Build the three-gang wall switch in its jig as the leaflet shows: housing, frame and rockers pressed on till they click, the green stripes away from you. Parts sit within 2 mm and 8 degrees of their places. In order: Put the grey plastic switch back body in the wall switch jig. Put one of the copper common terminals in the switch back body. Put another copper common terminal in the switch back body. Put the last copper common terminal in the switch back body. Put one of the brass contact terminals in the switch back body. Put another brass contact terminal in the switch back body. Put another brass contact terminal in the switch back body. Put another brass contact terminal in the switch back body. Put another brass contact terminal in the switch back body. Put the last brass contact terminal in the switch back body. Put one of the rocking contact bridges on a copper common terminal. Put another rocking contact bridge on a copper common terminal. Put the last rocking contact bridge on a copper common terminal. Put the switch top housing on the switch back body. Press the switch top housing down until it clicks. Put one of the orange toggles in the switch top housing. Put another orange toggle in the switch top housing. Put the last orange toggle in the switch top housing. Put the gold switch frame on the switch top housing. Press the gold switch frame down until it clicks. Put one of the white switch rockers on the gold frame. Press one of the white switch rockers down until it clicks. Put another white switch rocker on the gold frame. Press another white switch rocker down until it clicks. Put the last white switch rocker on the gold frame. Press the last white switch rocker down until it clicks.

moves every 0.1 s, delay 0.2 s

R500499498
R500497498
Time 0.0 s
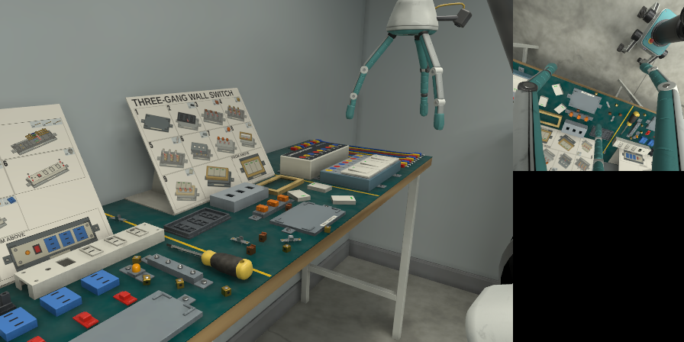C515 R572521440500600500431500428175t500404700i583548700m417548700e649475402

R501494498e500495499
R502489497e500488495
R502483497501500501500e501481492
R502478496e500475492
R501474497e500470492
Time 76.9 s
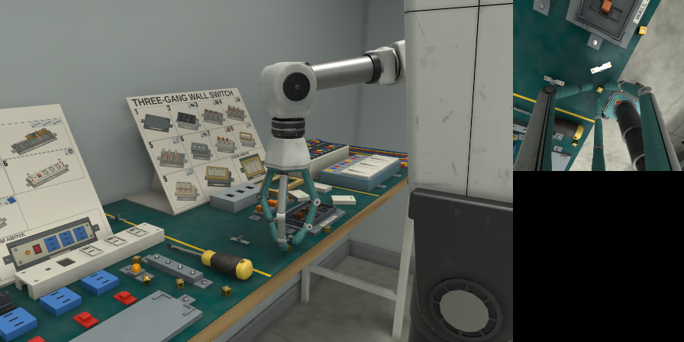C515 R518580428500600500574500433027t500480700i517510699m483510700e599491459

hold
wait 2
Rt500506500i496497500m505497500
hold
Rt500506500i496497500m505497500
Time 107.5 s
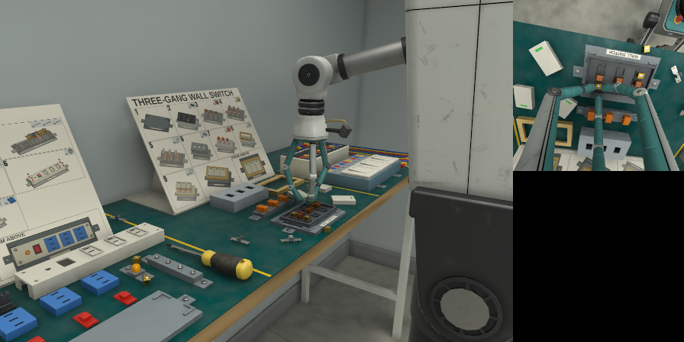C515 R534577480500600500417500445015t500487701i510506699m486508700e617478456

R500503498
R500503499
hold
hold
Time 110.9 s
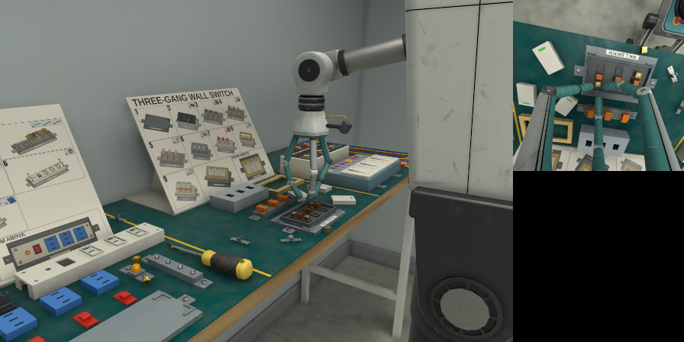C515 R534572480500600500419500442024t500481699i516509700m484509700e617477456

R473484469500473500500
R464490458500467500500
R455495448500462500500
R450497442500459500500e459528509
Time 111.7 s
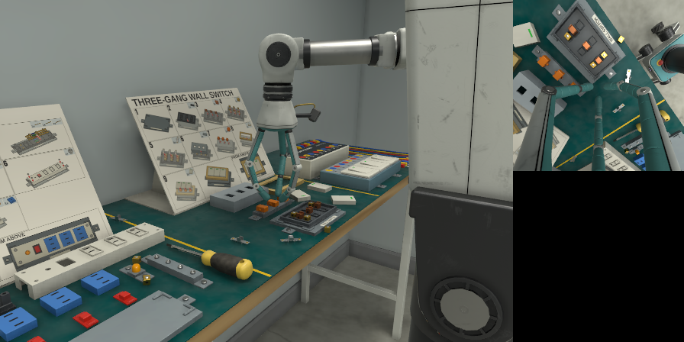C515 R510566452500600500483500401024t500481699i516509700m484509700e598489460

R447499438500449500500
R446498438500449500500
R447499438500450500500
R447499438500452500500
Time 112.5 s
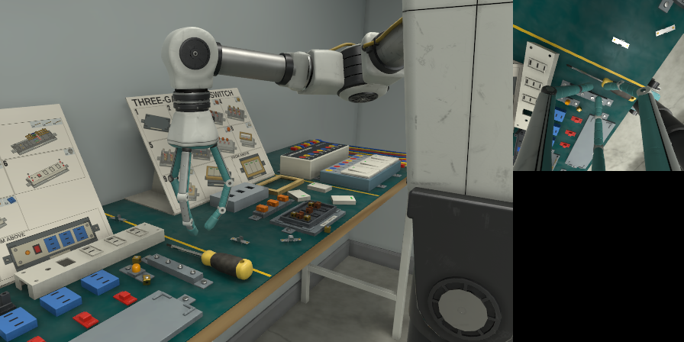C515 R473566411500600500583500444024t500481699i516509700m484509700e550502454

R469507462500470500500
R477512473500475501500
R487515484500483501500
R494515493500489501500
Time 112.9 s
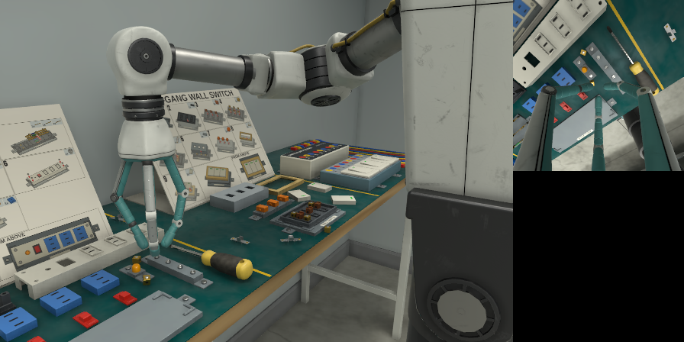C515 R461568397501600500598499479024t500481699i516509700m484509700e533503447

R499511497
hold
hold
hold
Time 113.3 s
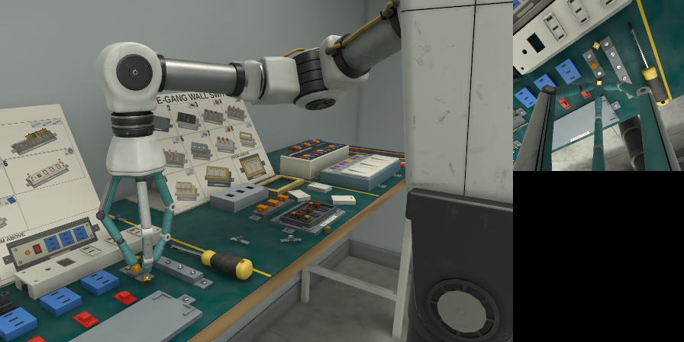C515 R460573395500600500599500489024t500481699i516509700m484509700e532504446

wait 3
R501505498500504500500
R501512497500507500500
R502517497500508500500
R501518498500506500500
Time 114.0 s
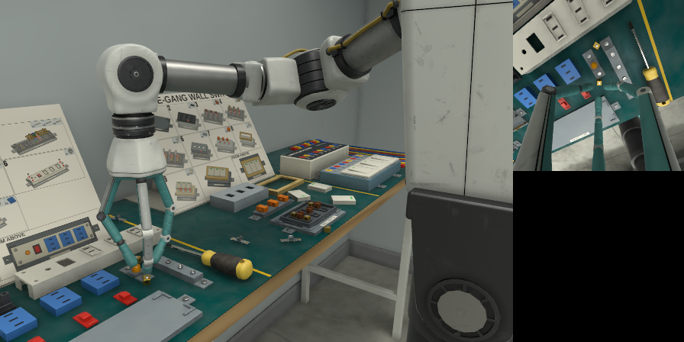C515 R460574395500600500599500487024t500481699i516509700m484509700e533505445

R501514499500504500500
R500510499
R500506498
hold
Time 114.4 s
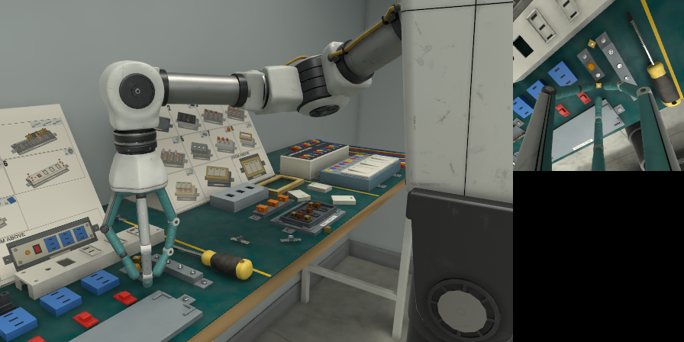C515 R460579395500600500598500480024t500481699i516509700m484509700e534508444

hold
hold
hold
Rt500502501i496497499
hold
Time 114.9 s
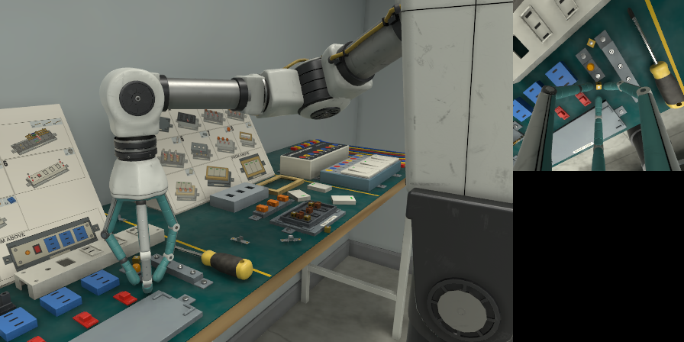C515 R460581395500600500598500480024t500481699i516509700m484509700e534508444

Ri496498499
Rt500503500i496498499
Rt500503500i496498499
Rt500504500
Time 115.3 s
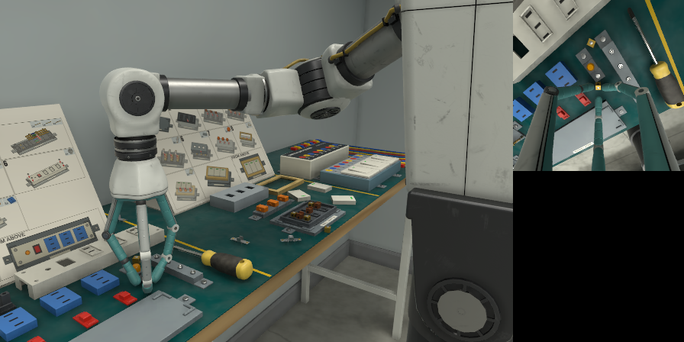C515 R460581395500600500598500480019t500484700i511506699m484509700e534508444

Rt500504499i497498499
Rt500505499i496498499
Ri496497499
Rt500504499i497496499
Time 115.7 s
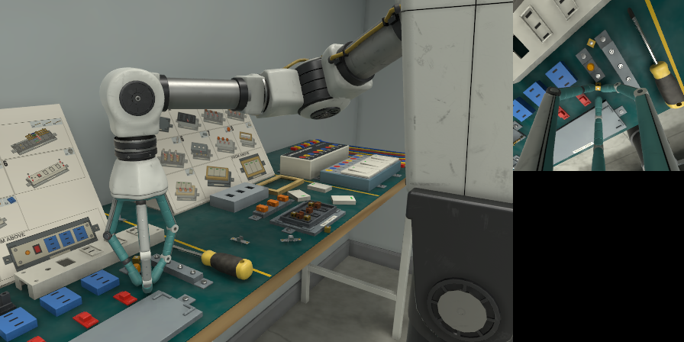C515 R460581395500600500598500480015t500487700i509506698m484509700e534508444

Ri497494498
hold
hold
R501489499
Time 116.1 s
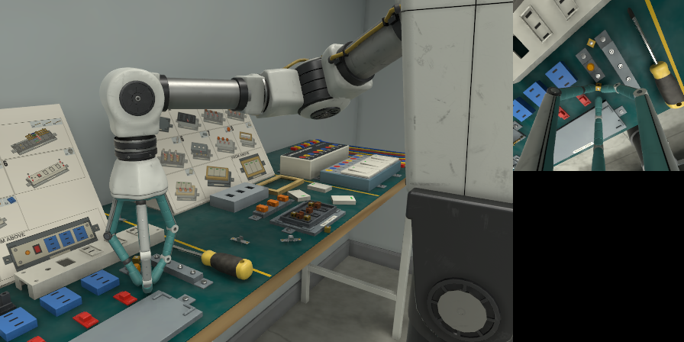C515 R460581395500600500598500480015t500488700i508506698m484509700e534508444

R501478500
R502469503
R505468508
R510472517
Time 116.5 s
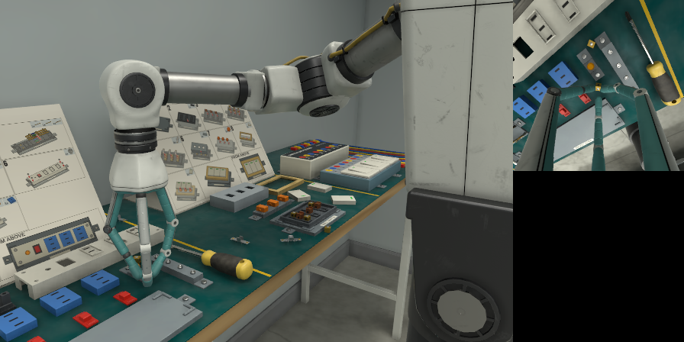C515 R460575395500600500598500480015t500488700i508506698m484509700e533506445

R515479526
R521488535
R523495541
R523503540
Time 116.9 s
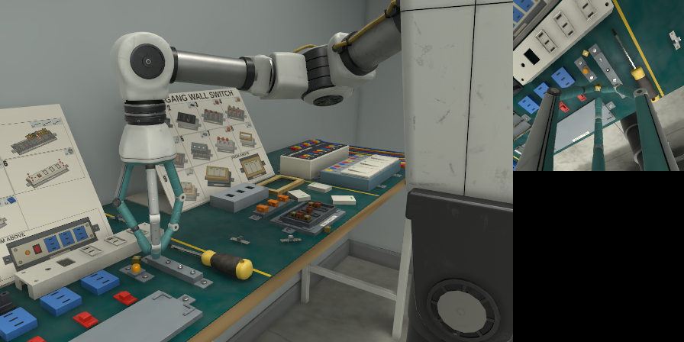C515 R465568405500600500598500480015t500488700i508506698m484509700e539502451

R520510534
R514519523
R508525514
R504526506
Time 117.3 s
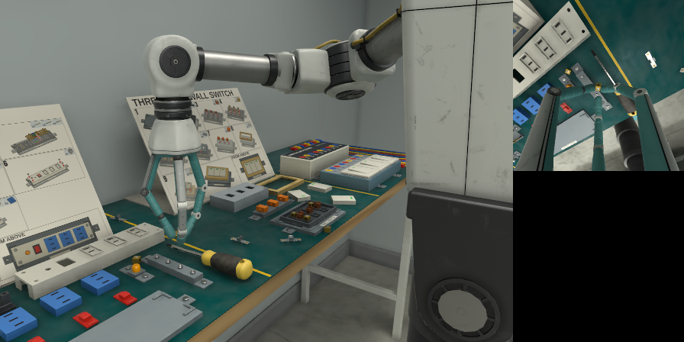C515 R471571415500600500598500480015t500488700i508506698m484509700e551500455

R502521502
R501512499
R500505498
hold
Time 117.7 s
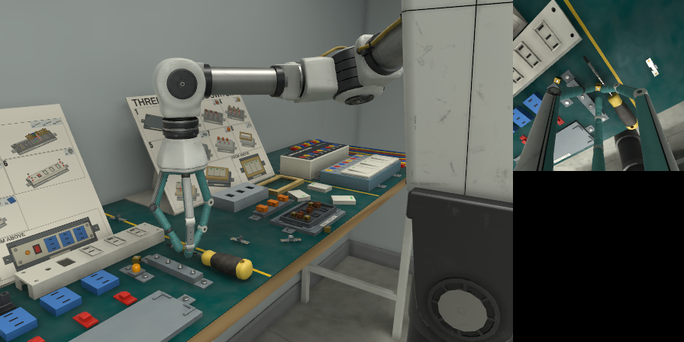C515 R472579417500600500598500480015t500488700i508506698m484509700e553503455

hold
R500499499
hold
R500500499
R500501499
R500502499
R500503499
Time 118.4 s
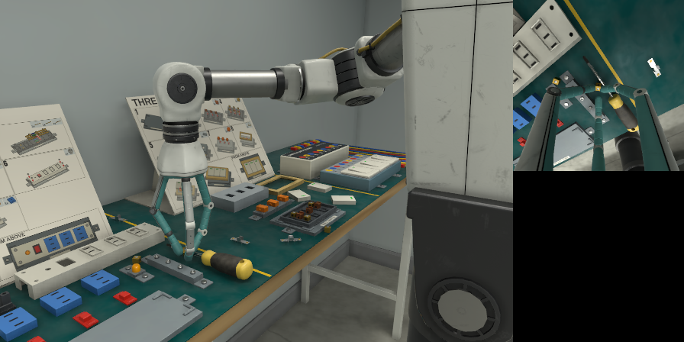C515 R472579417500600500598500480015t500488700i508506698m484509700e553503455

R501503498
R501503498
hold
R501502499i499497500
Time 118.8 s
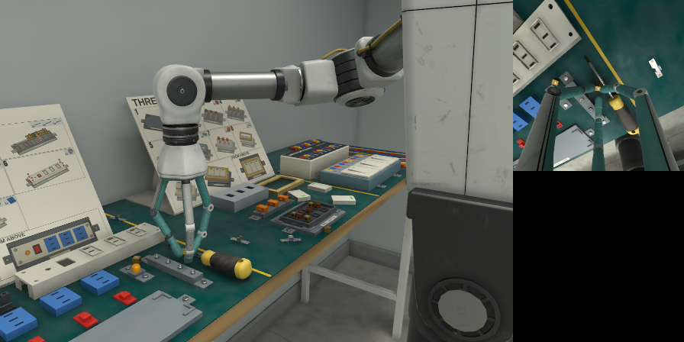C515 R472580417500600500598500480014t500487700i507505697m484509700e553504454

R500499499
Ri500498500
hold
Ri500497500
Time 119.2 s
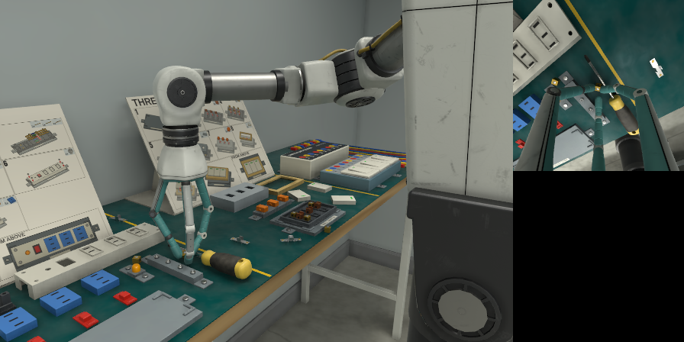C515 R472580417500600500598500480014t500487700i507506697m484509700e553504454

R501499499
hold
Rt500503499
Rt500501500i500499500
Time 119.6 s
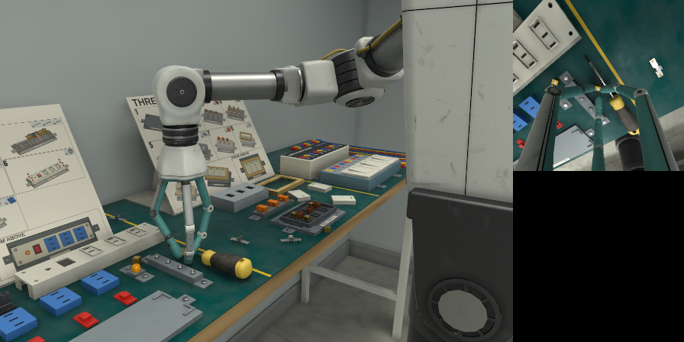C515 R472580417500600500598500480015t500487700i507506698m484509700e553504454

Rt500499500i500501500
Rt500499500i501501500m499501500
Rt500498500i502501500m498501500
Rt500498500i503501500m497502500
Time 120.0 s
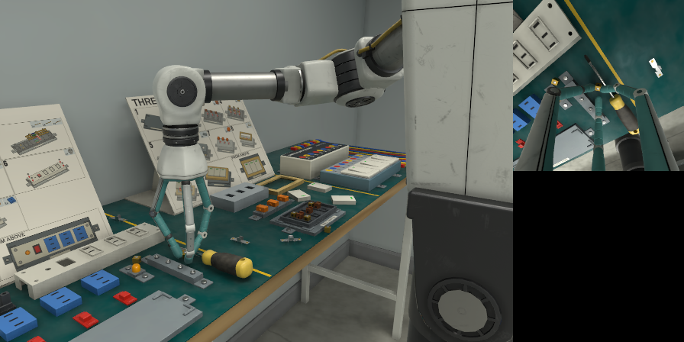C515 R472580417500600500598500480016t500486700i508506698m484509700e553504454

Rt500494500i506503500m495503500
Rt500494499i508504501m496502500
Ri509504502m499500500
Ri508503502m502499500
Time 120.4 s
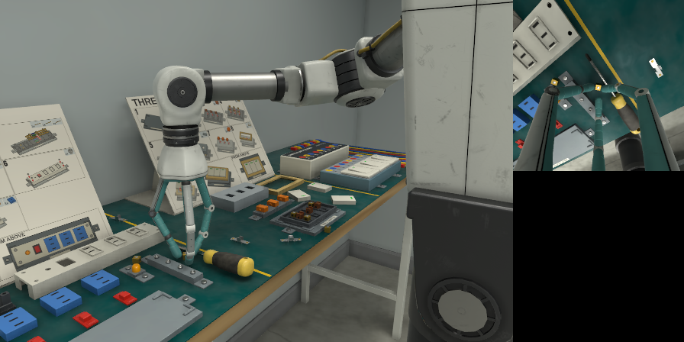C515 R472580417500600500598500480025t500481700i511508697m480512700e553504454

Ri508502502
Ri507502502m502499500
Ri506502502
Ri506502502
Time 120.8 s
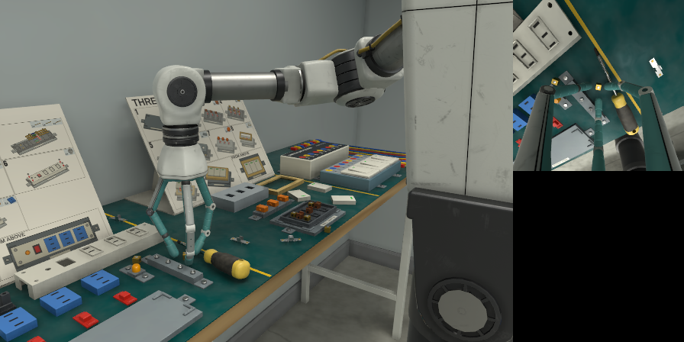C515 R472580417500600500598500480030t500478699i518510699m481511700e553504454

hold
Ri506502502
hold
R501496500t500501499i500499500m502499499
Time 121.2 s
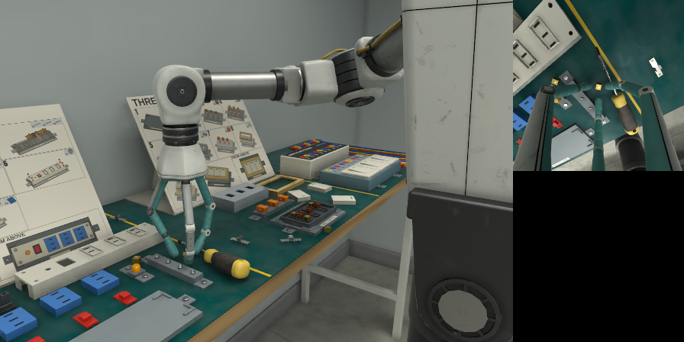C515 R472580417500600500598500480030t500478699i518511699m481511700e553504454

R501488500t500506498i494496498m507496497
R500478500500501500500i493496498m507496498
R500467499500503500500
R500465500500512500500t500497502i503502502m496502502
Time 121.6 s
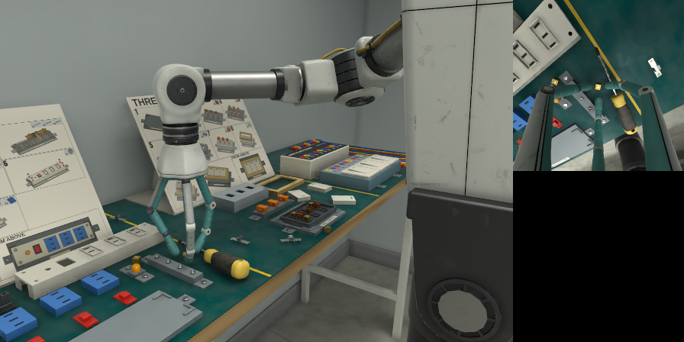C515 R472578417500600500598500480022t500482698i516508698m486508698e553503455

R500470503500527500500i505503502
R501482504500537500500
R500495504500539500500
R501503502500531500500
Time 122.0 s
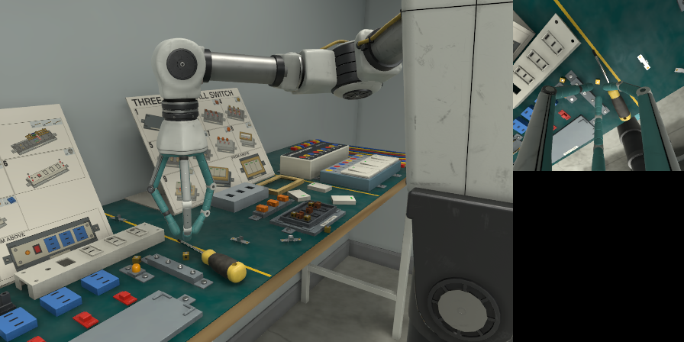C515 R472568418500600500593500462025t500480699i516509699m484509699e553500456

R500504500
hold
hold
hold
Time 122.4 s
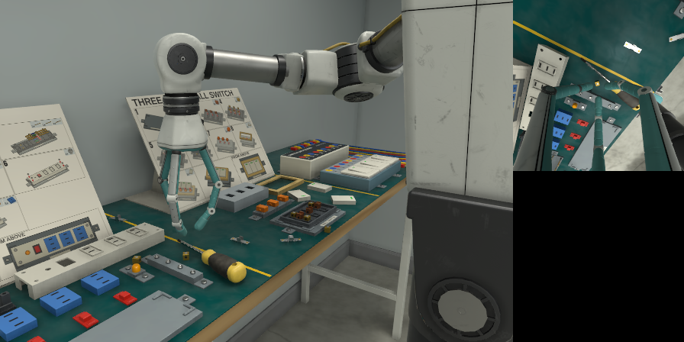C515 R472568419500600500575500434026t500480700i517510700m483509699e553502456

hold
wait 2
R499501498500487500500
R497504498500473500500
R496506497500456500500
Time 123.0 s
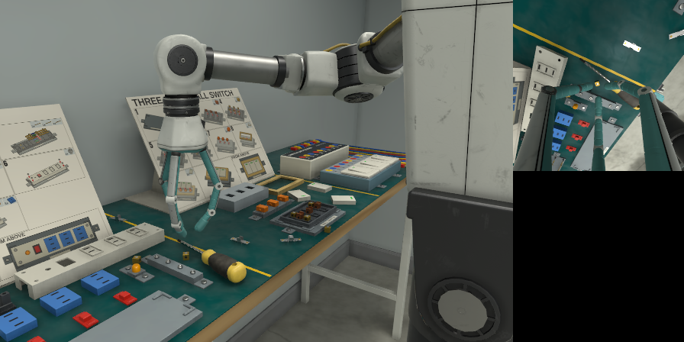C515 R472569419500600500577500436026t500480700i517510700m483509699e553502455

R496506497501447500500
R497505498501447500500
R497505498500454500500
R499509498500470500500
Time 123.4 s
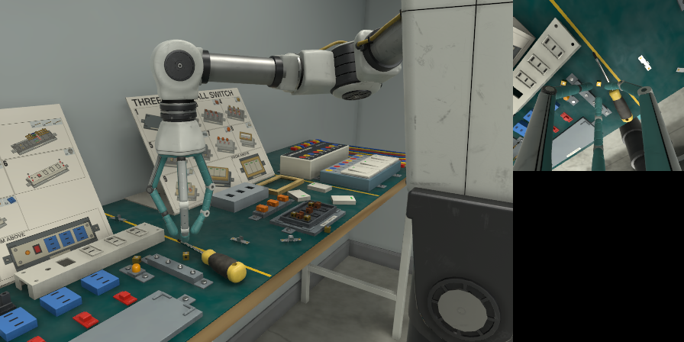C515 R471571419500600500599500485026t500480700i517510700m483509699e551500456

R499514498
R500518499
R500520499
R500517499
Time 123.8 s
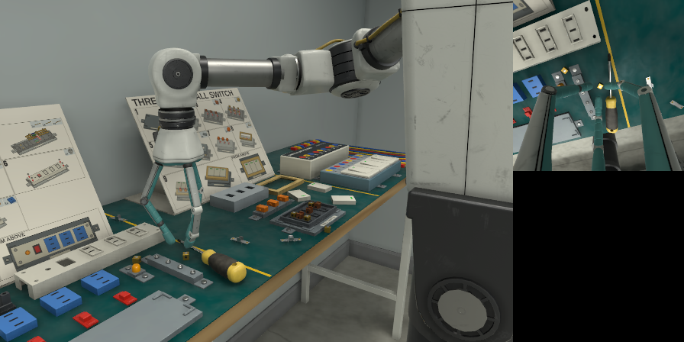C515 R471575418500600500599500512026t500480700i517510700m483509699e551500456

R501512499
R501506499
hold
hold
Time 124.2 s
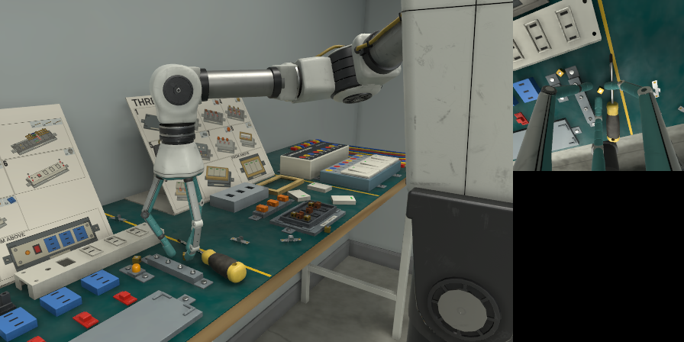C515 R471580419500600500599500511026t500480700i517510700m483509699e551502455

hold
hold
Rt500505500i496498500m504498500
hold
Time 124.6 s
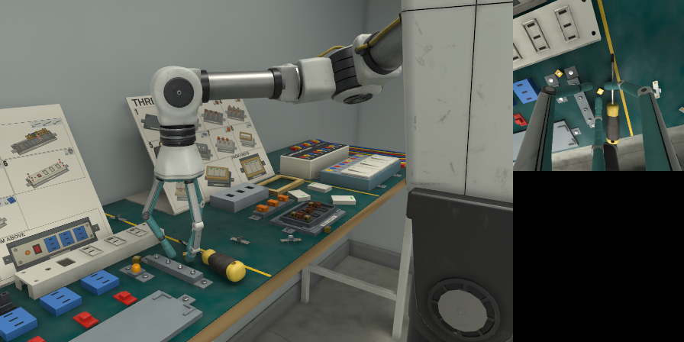C515 R471581419500600500599500511026t500480700i517510700m483509699e552502455

Rt500505500i495498500m504498500
Rt500505500i496497500m504498500
Rt500505500i496497500m504498500
Rt500505500i496497500m504498500
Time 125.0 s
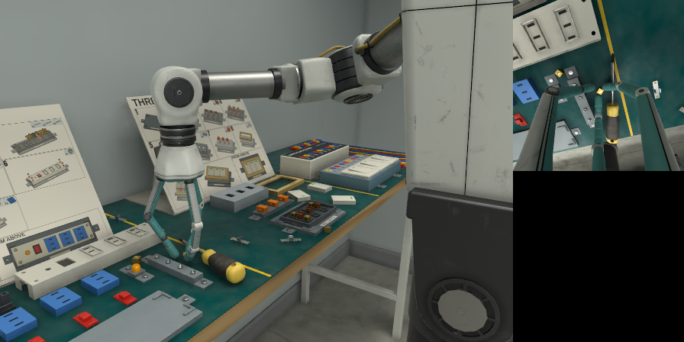C515 R471581419500600500599500511015t500487700i512507700m488507699e552502455

Rt500505500i499500500m499500500
Rt500505500m499501500
Rt500501499i497499499m502499499
Rt500503498i491495497m508496498
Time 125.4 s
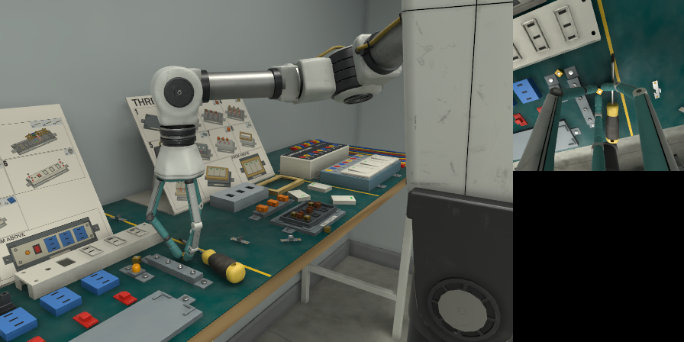C515 R471581419500600500599500511010t500494700i511506700m488507700e552502455

Rt500504498m509495497
hold
Ri492497497
Rt500502499i494498498m506498498
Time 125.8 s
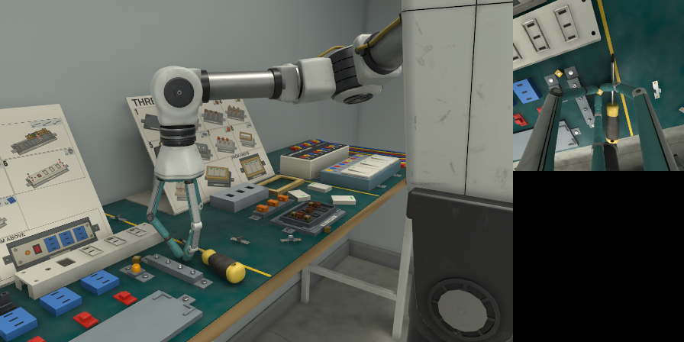C515 R471581419500600500599500511007t500494699i510505700m489505699e552502455

hold
hold
R500489499
R500479499
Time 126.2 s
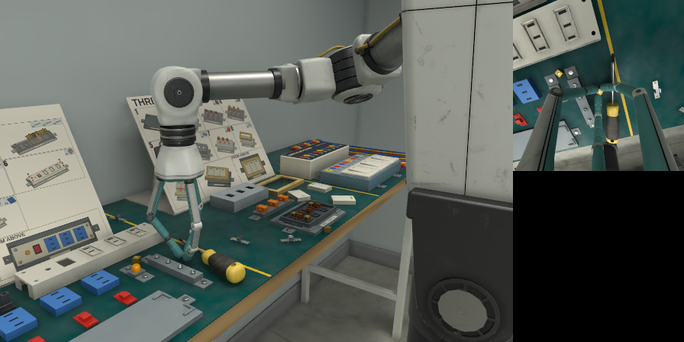C515 R471581419500600500599500511007t500493699i510505700m489505700e552502455

R502470501500501500500
R506468504500503500500
R514471510500506500500
R522477517500509500500
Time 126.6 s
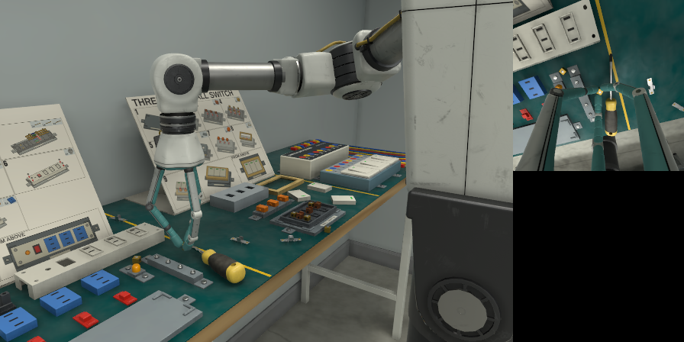C515 R471573419500600500599500510007t500493699i510505700m489505700e552499456

R531485526500512500500
R539492534500514500500
R548496541500516499500
R554498546500518499500
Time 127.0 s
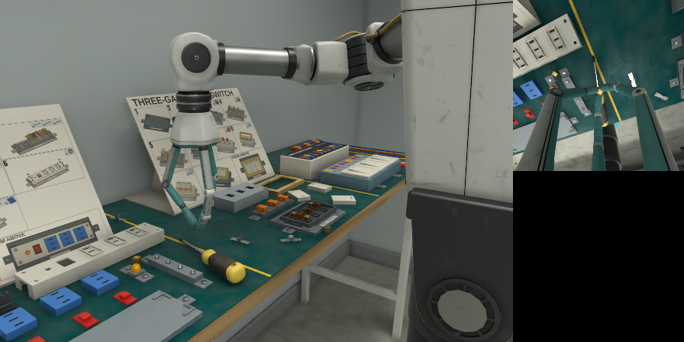C515 R480567427499600500600501498007t500493699i510505700m489505700e563495460

R558498548500520499500
R559499550500520500500
R559499550500520500500
R558499550500520500500i493499498m506497498
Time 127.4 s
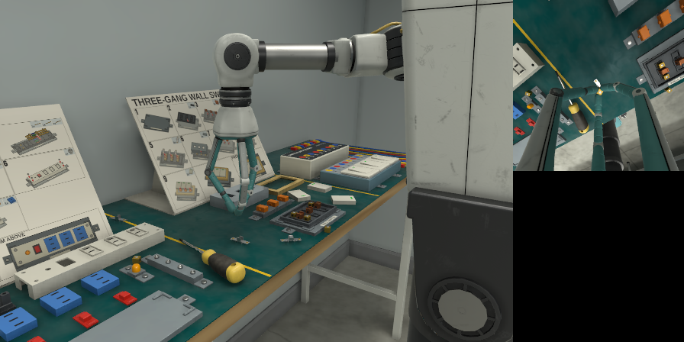C515 R499567443500600500597500476007t500493699i510505700m489505700e586489462

R556498548500519499500
R553499545501518499500
R546501539501516500500
R538504532501514500500
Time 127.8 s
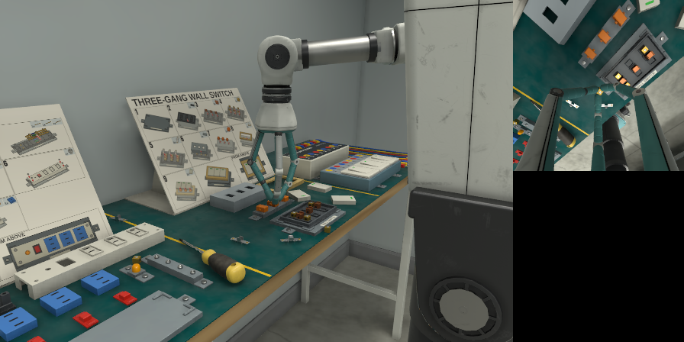C515 R518567460500600500589500455007t500494699i510505700m489505700e606481460

R528510523500511500500
R519516515500509500500
R510518507
R504516503
